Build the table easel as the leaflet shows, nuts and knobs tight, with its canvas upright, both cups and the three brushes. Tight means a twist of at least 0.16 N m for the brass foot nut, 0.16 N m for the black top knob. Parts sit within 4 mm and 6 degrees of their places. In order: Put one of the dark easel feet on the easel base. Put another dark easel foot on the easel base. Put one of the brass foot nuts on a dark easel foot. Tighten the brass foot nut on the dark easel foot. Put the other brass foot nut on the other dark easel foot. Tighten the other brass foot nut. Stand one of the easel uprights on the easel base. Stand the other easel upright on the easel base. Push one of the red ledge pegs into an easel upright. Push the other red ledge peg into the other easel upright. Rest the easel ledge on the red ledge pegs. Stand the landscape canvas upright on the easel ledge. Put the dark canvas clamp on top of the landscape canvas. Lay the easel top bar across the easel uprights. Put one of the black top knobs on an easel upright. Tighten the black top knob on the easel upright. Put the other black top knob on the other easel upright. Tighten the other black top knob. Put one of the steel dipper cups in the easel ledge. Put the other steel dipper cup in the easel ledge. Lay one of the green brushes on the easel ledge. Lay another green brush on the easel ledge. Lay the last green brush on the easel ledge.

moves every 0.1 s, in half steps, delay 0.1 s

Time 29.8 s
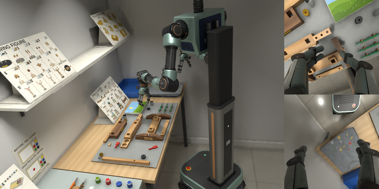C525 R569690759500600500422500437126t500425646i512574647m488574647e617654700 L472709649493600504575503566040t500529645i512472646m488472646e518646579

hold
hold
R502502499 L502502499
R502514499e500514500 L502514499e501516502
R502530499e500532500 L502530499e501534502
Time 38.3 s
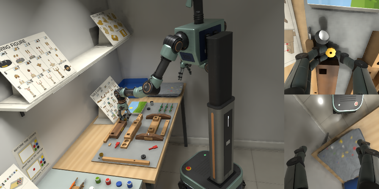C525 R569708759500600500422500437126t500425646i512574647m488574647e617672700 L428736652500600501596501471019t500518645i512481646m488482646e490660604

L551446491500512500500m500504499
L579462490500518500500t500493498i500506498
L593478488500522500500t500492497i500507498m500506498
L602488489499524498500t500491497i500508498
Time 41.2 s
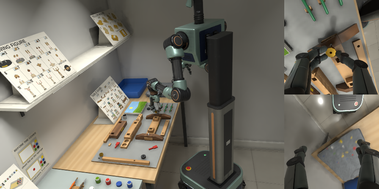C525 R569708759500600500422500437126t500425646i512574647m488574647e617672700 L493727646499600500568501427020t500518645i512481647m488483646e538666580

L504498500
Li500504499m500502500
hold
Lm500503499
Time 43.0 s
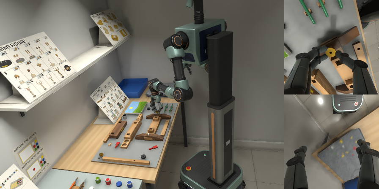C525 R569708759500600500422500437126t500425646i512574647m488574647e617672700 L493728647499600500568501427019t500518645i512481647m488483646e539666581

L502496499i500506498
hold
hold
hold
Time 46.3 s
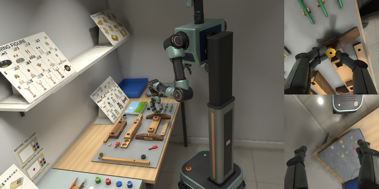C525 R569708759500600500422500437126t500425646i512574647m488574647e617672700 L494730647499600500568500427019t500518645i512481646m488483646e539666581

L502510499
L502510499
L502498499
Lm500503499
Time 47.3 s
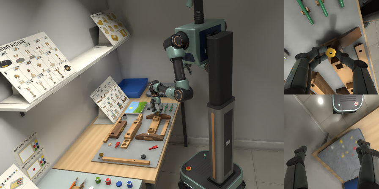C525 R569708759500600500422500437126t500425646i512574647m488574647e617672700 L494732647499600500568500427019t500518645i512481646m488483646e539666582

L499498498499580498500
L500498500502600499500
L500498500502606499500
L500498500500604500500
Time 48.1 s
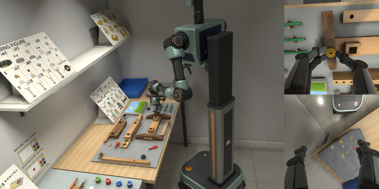C525 R569708759500600500422500437126t500425646i512574647m488574647e617672700 L493732647500600500452500412019t500518645i512481646m488483646e538667582

L502498499500604500500
L504498498500604500500
L504498498500604500500
L504498498500606500500
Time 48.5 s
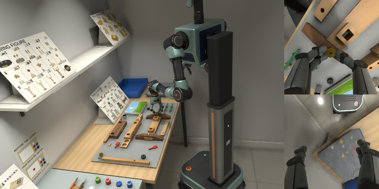C525 R569708759500600500422500437126t500425646i512574647m488574647e617672700 L493732648500600500405500470019t500518645i512481646m488483646e538667583

L504498498500606500500
L503498497500606500500
L501500497500598500500i500505499
L501500497500562500500t500498500i500502500m500501500
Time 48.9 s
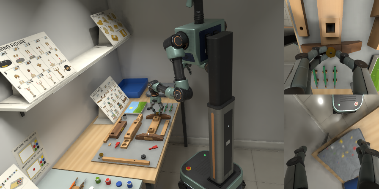C525 R569708759500600500422500437126t500425646i512574647m488574647e617672700 L493732648500600500410500545019t500518645i512481646m488483646e539667583

L501498497500524500500t500501500i500499500m500499500
Lt500502500i500498500m500497500
Lt500503500i500497500m500497500
hold
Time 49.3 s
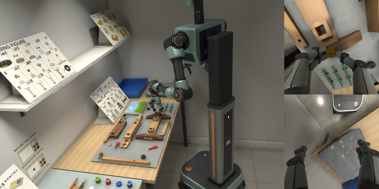C525 R569708759500600500422500437126t500425646i512574647m488574647e617672700 L493732648500600500426500568024t500521645i512478646m488481646e539667583

Li500499500
Lt500501500m500498500
Lt500502500
Lm500498500
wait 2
L502500499501454502500
L501500497501408502500i500499500
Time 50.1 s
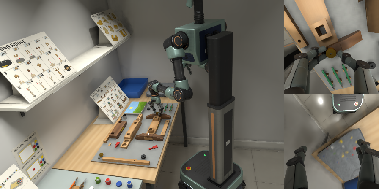C525 R569708759500600500422500437126t500425646i512574647m488574647e617672700 L493732648500600500426500568028t500523645i512478646m488478646e539667583

L501500497501386502500
L501498497500386500500
L501500497500384500500
L501500497500386500500
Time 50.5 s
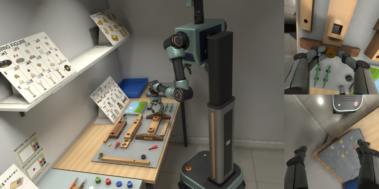C525 R569708759500600500422500437126t500425646i512574647m488574647e617672700 L493732648500600500400500501029t500524645i512477646m488478646e539667583

L501500497500388500500
L503498497500386500500
L504498498500384500500
L504500498501388502500
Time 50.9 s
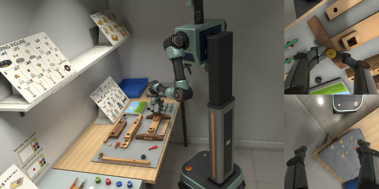C525 R569708759500600500422500437126t500425646i512574647m488574647e617672700 L493732647500600500432500426029t500524645i512477647m488478646e539667582

L502500499501384502500
L502498499502388499500
L502498499502386499500
L504498498500388500500
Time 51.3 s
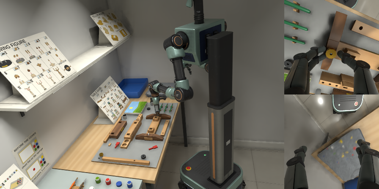C525 R569708759500600500422500437126t500425646i512574647m488574647e617672700 L494732647500600500509500400029t500524645i512477647m488478646e539667582

L504498498500386500500
L503498501500386500500
L503500501500386500500
L503500501500384500500
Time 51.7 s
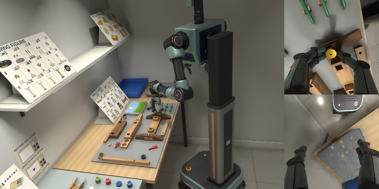C525 R569708759500600500422500437126t500425646i512574647m488574647e617672700 L494732647500600500578500438029t500524645i512477647m488478646e539667583

L502498499501388502500
L500498500501386502500
L502498499500388500500
L500498500500388500500
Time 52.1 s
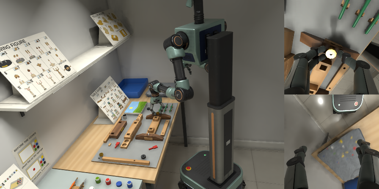C525 R569708759500600500422500437126t500425646i512574647m488574647e617672700 L494732648499600500596501526029t500524645i512477647m488478646e540667583

L500498500500384500500
L500498500500386500500
L500498500501388502500
L500500500501386502500
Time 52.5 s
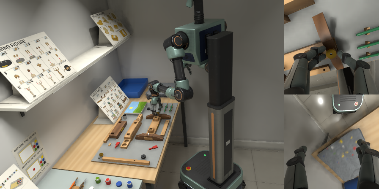C525 R569708759500600500422500437126t500425646i512574647m488574647e617672700 L494732648500600500555500584029t500524645i512477647m488478646e540667583

L502500499500386500500
L499498498500394500500t500496500i500504500m500503500
L499498498500434500500i500505500
L502498499500474500500t500496500m500504500
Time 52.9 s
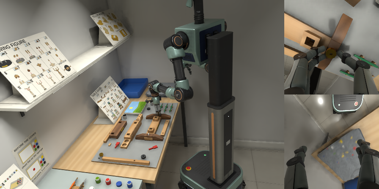C525 R569708759500600500422500437126t500425646i512574647m488574647e617672700 L493732648500600500470500596026t500522645i512478647m488479646e539667583

Li500501499m500501500
Lt500494498i500504499m500504499
Lt500489496i500507498m500507498
Li500508498m500508498
Lt500489496m500508498
hold
Lt500491497i500506498m500507498
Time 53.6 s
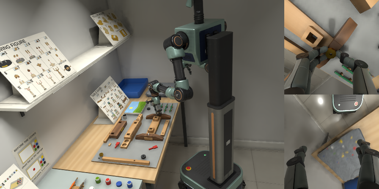C525 R569708759500600500422500437126t500425646i512574647m488574647e617672700 L494732648500600500466500594019t500519645i512483646m488482646e539667584

Lm500506498
L501498497501506502500t500492497i500505498m500505498
L501498497503544501500i500505499
L504498498502588499500t500492498
L504498498500610500500m500505499
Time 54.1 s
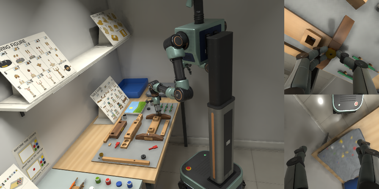C525 R569708759500600500422500437126t500425646i512574647m488574647e617672700 L494732648500600501487499599019t500519645i512483646m488482646e540667583

L504498498500612500500
L503498497500616500500
L503500497500614500500t500493498i500504499m500504499
L503500497501614502500t500494498i500503499
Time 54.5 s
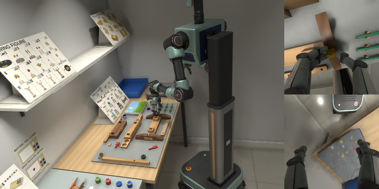C525 R569708759500600500422500437126t500425646i512574647m488574647e617672700 L494732648500600500564500577020t500519646i512482646m488482646e540667583

L501500497501614502500t500495498m500503499
L501500497500612500500t500496498i500502499m500502499
L501500497500614500500
L501500497500612500500
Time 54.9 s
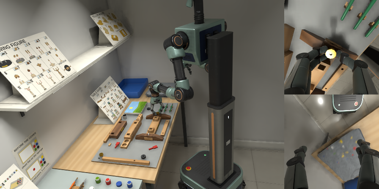C525 R569708759500600500422500437126t500425646i512574647m488574647e617672700 L494732648500600501600500496020t500519645i512482646m488482646e540667582

L501498497500616500500t500494498i500504499m500504499
L501498497500616500500t500492497i500506498m500506498
L499498498500612500500t500491497i500507498
L499498498501612502500
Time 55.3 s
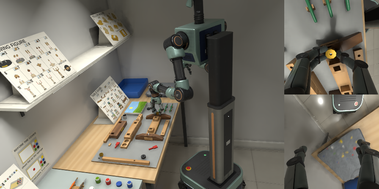C525 R569708759500600500422500437126t500425646i512574647m488574647e617672700 L494732647500600500564500423020t500519645i512482646m488482646e539667582

L499498498501612502500
L499498498500616500500i500506498
L500498500500616500500
L500498500500614500500
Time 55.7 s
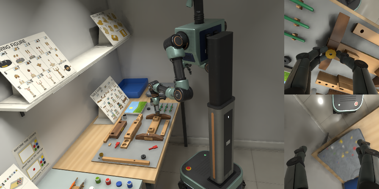C525 R569708759500600500422500437126t500425646i512574647m488574647e617672700 L494732647500600501487501401019t500519645i512483646m488482646e539666582

L500498500501614502500
L500498500501612502500
L502498499500614500500
L502500499498614501500
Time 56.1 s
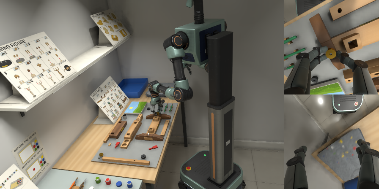C525 R569708759500600500422500437126t500425646i512574647m488574647e617672700 L493732647500600501424500434019t500519645i512483646m488482646e539666582

L503500501498614501500
L503498501500614500500
L502498499500612500500
L502498499501612502500
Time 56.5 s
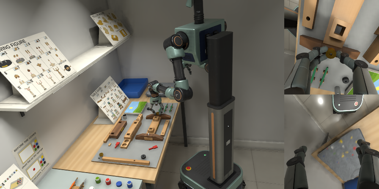C525 R569708759500600500422500437126t500425646i512574647m488574647e617672700 L493732648500600500401500511019t500519645i512483646m488482646e539667583

L503498501501608502500t500494498i500504499m500504499
L502498499500568500500t500498500i500501500m500501500
Lt500501500i500499500m500499500
L502500499500504500500t500502500i500498500m500498500
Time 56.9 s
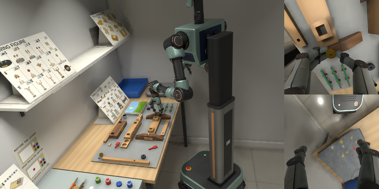C525 R569708759500600500422500437126t500425646i512574647m488574647e617672700 L493732648500600500425500566020t500520645i512482646m488482646e539667583

L502500499t500502500i500497500m500497500
hold
Lm500499500
hold
Lt500501500i500499500
Lt500502500i500499500m500499500
hold
Li500499500
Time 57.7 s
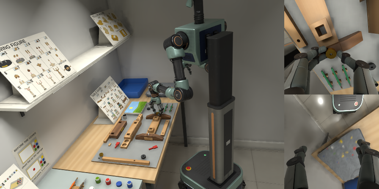C525 R569708759500600500422500437126t500425646i512574647m488574647e617672700 L493733648500600500425500566028t500523645i512478646m488478646e539667583

hold
L502498499500492500500
L501498497500454500500
L501498497500414500500
L501498497500394500500m500499500
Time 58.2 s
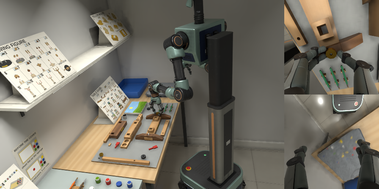C525 R569708759500600500422500437126t500425646i512574647m488574647e617672700 L493733648500600500412500548028t500524645i512478646m488478646e539667583

L501498497500388500500
L501498497500386500500
L501498497500388500500
L501498497500388500500
